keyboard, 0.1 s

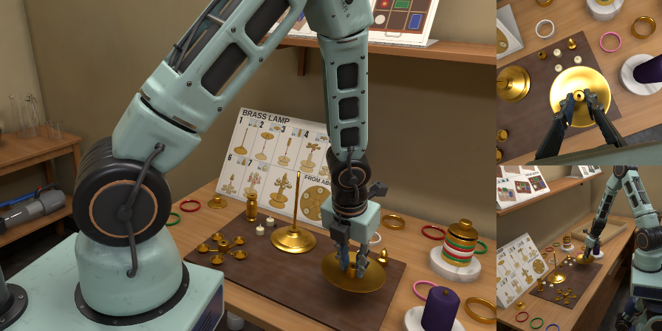R 236 527 678, 22 94 26, 76 0 -65, 25. Base. Camera 624, 1 41 91, 100 -2 0

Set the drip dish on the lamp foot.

> a2 r23 w2 x11
